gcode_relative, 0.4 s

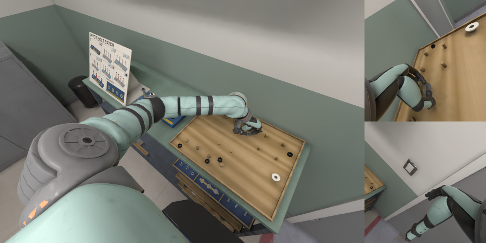R 406 -353 507, 0 0 -100, 100 0 0, 81, tips 13 -10 103, 18 89 104, 3 90 105. L 545 87 28, 0 0 -100, -66 75 0, 10, tips 14 -23 91, 15 -53 92, 5 -38 55. Base. Head 40 47. Camera 99 50 582, 45 44 -77, 64 -76 -6

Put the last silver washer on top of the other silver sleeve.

T1 G91 G1 X-0.2 Y0.3 Z0.2
T2 G91 G1 X-19.5 Y66.5 Z36.4 A-0.2 B0.0 C-2.4 S0.0
